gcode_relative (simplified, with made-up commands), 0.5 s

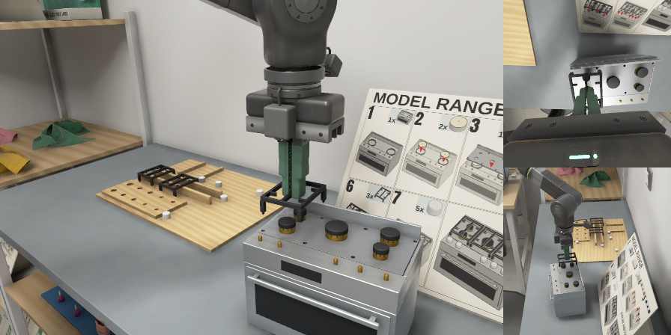R 432 -453 183, 0 0 -100, -6 -100 0, 3. Base. Camera 5 -650 393, 80 49 -36, 51 -86 -4

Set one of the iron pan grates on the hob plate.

G91 G1 X-0.5 Y0.6 Z-6.4 A0.0 B0.0 C0.0 S0.0
